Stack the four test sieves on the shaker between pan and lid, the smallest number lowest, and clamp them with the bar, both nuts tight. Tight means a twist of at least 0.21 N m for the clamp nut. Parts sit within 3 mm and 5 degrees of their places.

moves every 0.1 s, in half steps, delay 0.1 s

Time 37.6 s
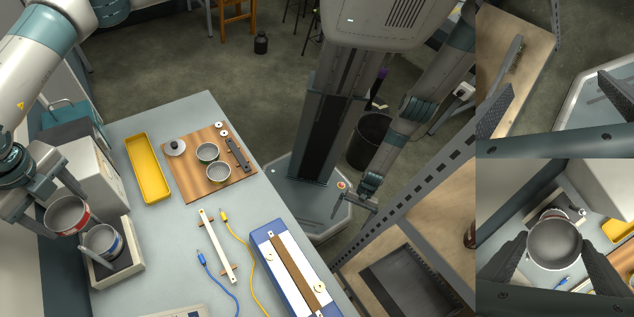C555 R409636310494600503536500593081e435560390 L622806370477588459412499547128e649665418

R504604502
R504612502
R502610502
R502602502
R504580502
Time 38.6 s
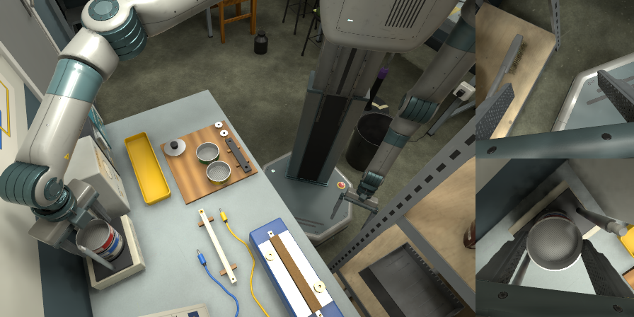C555 R409668310494600502536500593081e439576386 L622806370477588459412499547128e649665418

R502500502
hold
hold
R502498502500500500514
hold
hold
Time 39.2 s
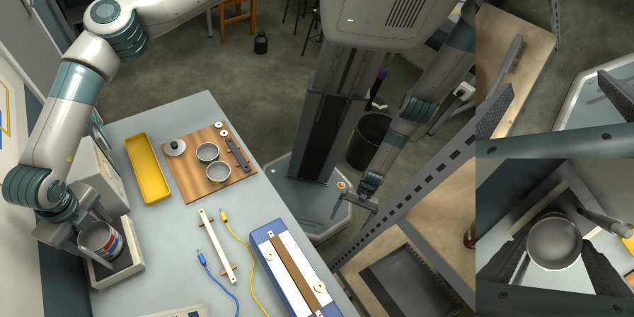C555 R409670310494600502536500593081e439577386 L622806370477588459412499547128e649665418

hold
R504484502
R504464502
R502432502e490462506
R502398502 Le500500498
R502374502
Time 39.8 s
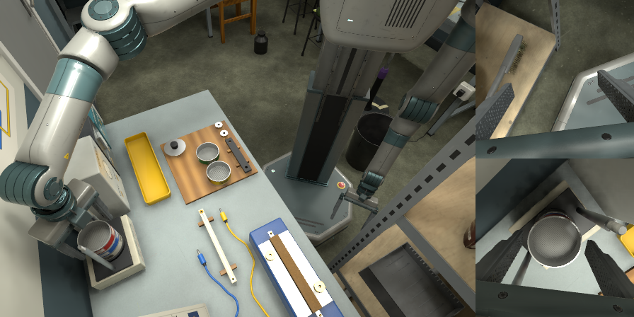C555 R410666310494600502536500593095e438575387 L622806370477588459412499547128e649665418

R504362504
R510378514
R522408530
R539450556
R559488585
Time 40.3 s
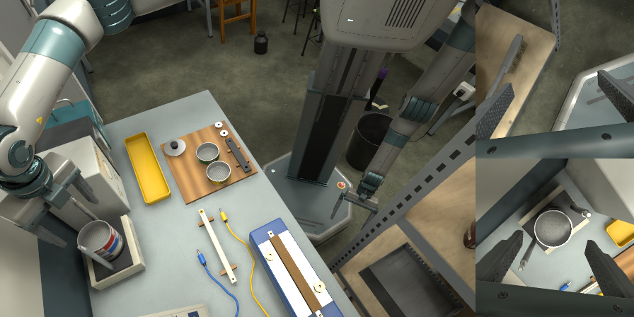C555 R410644311494600502536501593095e434564392 L622806370477588459412499547128e649665418

R573518607
R581538619e461506604
R587550623e467506602
R587558623
R589560623502498498500
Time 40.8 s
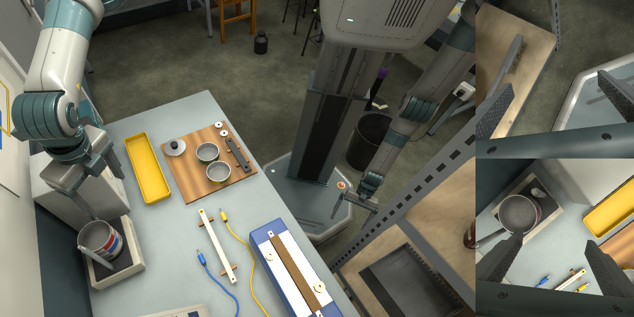C555 R423646329493600502536501593095e427563411 L622806370477588459412499547128e649665418

R587562625
R587562625
R587560625
R587560625
R587560623
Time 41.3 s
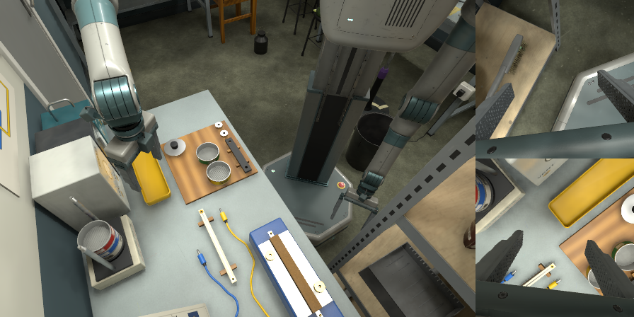C555 R440658352493600502535501594095e423565429 L622806370477588459412499547128e649665417

R587560623
R587560621
R585560621
R585564621e502514534
R581568615500500500500e500514524
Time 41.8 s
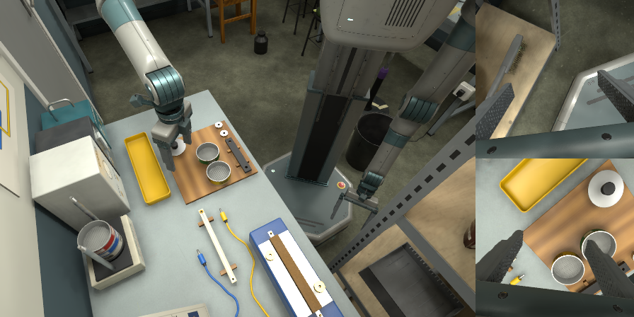C555 R456670374493600502535501594095e423568440 L622806370477588459412499547128e649665417

R577574607
R563574589
R545566562
R528550538
hold
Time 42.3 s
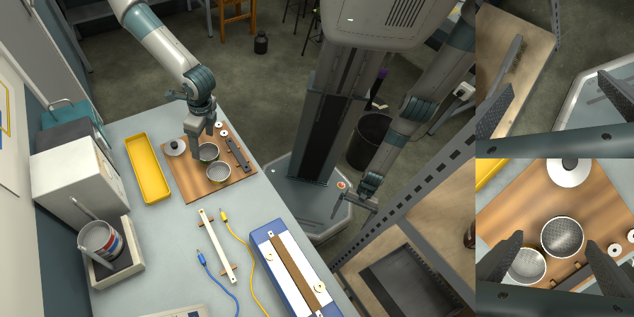C555 R470684393493600502535501594095e424573442 L622806370477588459412499547128e649665418

hold
R504504504
hold
hold
hold
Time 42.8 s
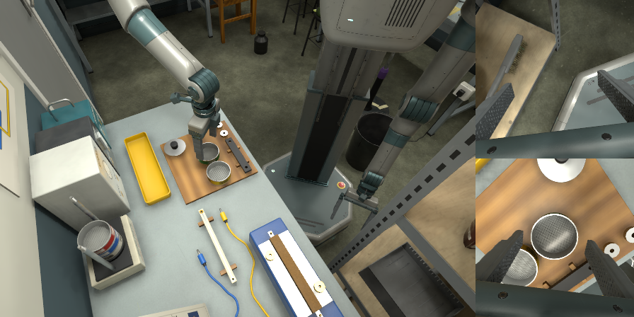C555 R471688395493600502535500594095e424575442 L622806370477588459412499547128e649665418

R502508502500498500500
R502522502
R502538502
R502548500
R504546502
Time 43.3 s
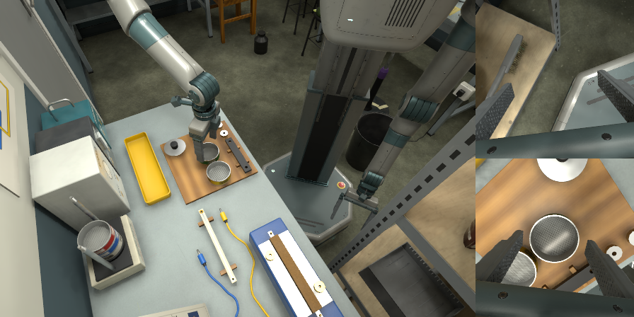C555 R471692395493600502534500594095e424576440 L622806370477588459412499547128e649665418

R502538502
hold
R502510502
hold
R502500502500500500475
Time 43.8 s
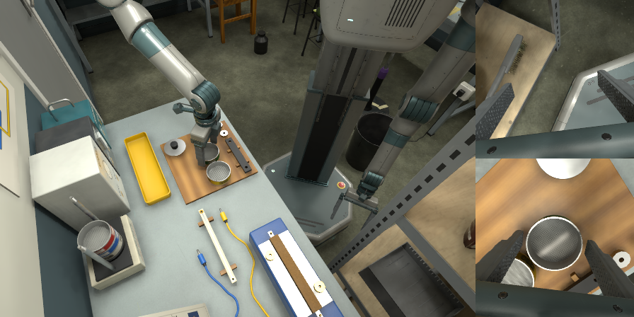C555 R471698395493600502535500594095e425579438 L622806370477588459412499547128e649665418

hold
hold
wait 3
R502480500
R502458500
R496424490
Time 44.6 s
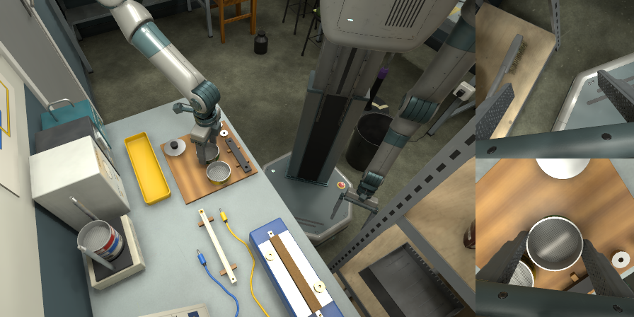C555 R471697395493600502534500594081e425579438 L622806370477588459412499547128e649665418

R488400480
R474388460
R461388442
R449398422
R441408409
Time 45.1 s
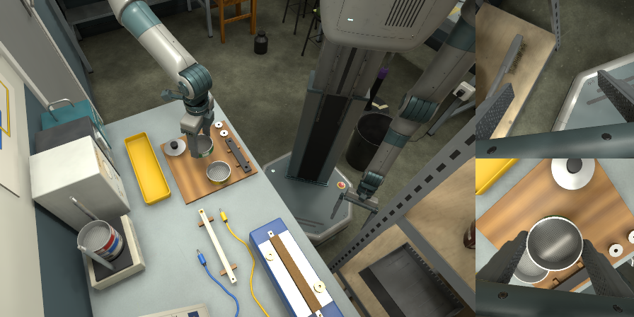C555 R467679389493600502535500594081e424571444 L622806370477588459412499547128e649665418

R435418401e498474474
R431426395e498476464
R429430391
R427434391
R427434391
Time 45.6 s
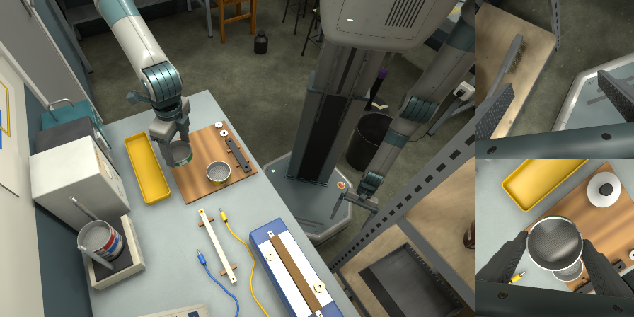C555 R453664370494600503535500594081e423566440 L622806370477588459412499547128e649665418

R427436391
R427436391
R427436389498502502500
R427436391e511484422
R427436389e515484416
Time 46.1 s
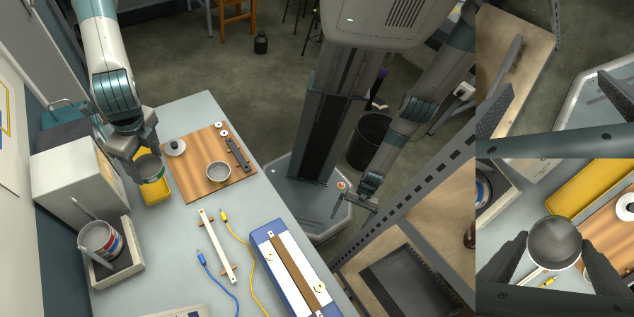C555 R438653349494600503535500594081e423564429 L622806370477588459412499547128e649665418

R427436391e517480412
R427436391
R427436391
R427438391
R429442393
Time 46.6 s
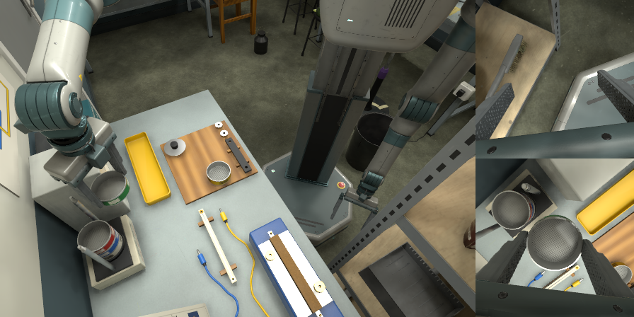C555 R422641328494600503535500594081e426561412 L622806370477588459412499547128e649665418

R435450401
R447466419
R461480442
R476492466
hold
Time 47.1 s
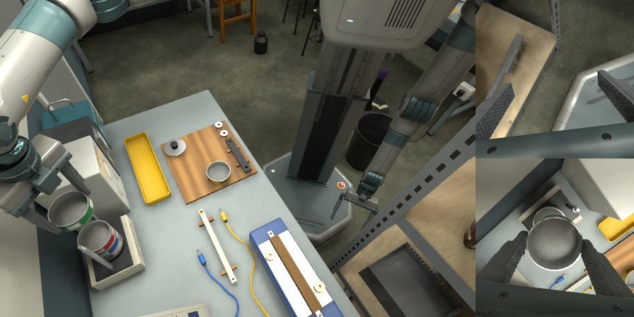C555 R411634311494600503535500594081e433559394 L622806370477588459412499547128e649665418

hold
R502496500
hold
hold
hold
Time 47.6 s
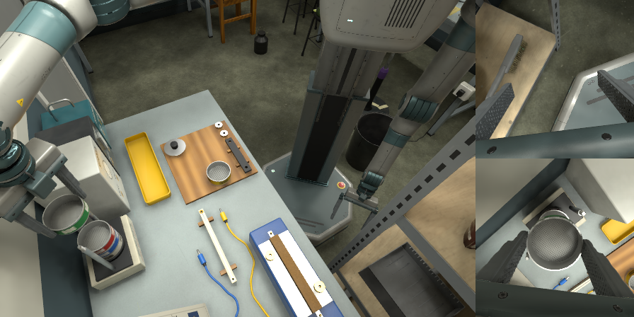C555 R409634310493600502535500594081e434559391 L622806370477588459412499547128e649665418

hold
R504496502
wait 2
R504516502
R504538502
R504572502
R504594500
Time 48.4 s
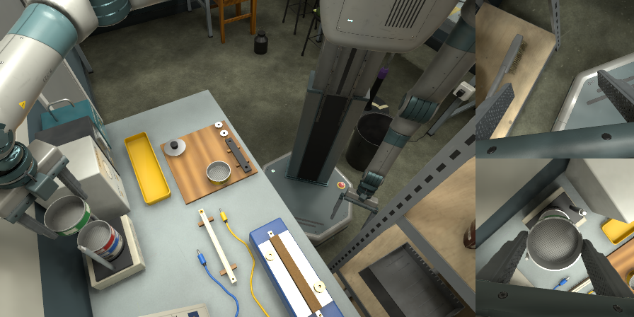C555 R410636310493600502535500594081e434560391 L622806370477588459412499547128e649665418

R504608502
R502608502500500500500
R502590502
R502568502
R504546502
